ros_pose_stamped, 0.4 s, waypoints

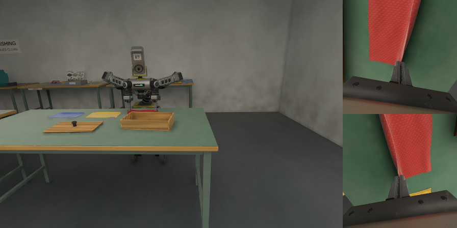R 507 5 841, 7 0 -100, 100 -1 7, 2. L 508 228 841, 7 0 -100, -100 0 -7, 2. Base. Camera 1978 490 1230, -96 -8 -28, -8 100 -3
right_pose: {position: {x: 0.5072, y: 0.0054, z: 0.8406}, orientation: {x: 0.710, y: 0.704, z: 0.025, w: 0.023}}
right_gripper: {position: 0.0025}
left_pose: {position: {x: 0.5081, y: 0.2277, z: 0.8408}, orientation: {x: -0.707, y: 0.706, z: -0.025, w: 0.022}}
left_gripper: {position: 0.0023}
base: {forward: 0.0000, left: 0.0000, turn_left: 0.000}

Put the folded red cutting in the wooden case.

right_pose: {position: {x: 0.5735, y: 0.0182, z: 0.9902}, orientation: {x: 0.696, y: 0.679, z: 0.163, w: 0.167}}
right_gripper: {position: 0.0000}
left_pose: {position: {x: 0.5792, y: 0.2396, z: 0.9897}, orientation: {x: -0.681, y: 0.693, z: -0.170, w: 0.164}}
left_gripper: {position: 0.0000}
base: {forward: -0.0003, left: 0.0000, turn_left: 0.000}
